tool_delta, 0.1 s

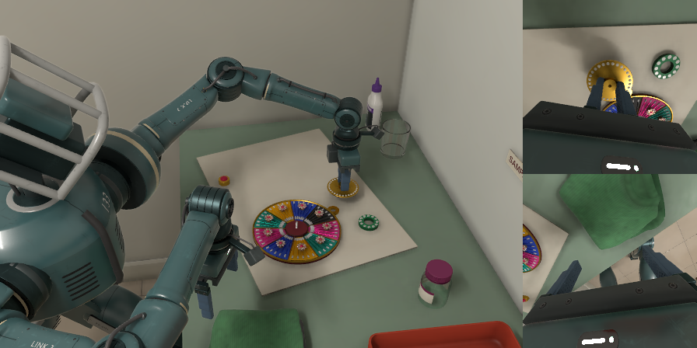R -102 811 684, 0 100 0, -33 0 -94, 110. L 185 904 1104, 0 100 -1, 10 -1 -100, 23. Base. Camera 963, -2 62 79, 100 3 0

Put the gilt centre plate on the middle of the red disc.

R500500500 L462530495500500500496 B500500500
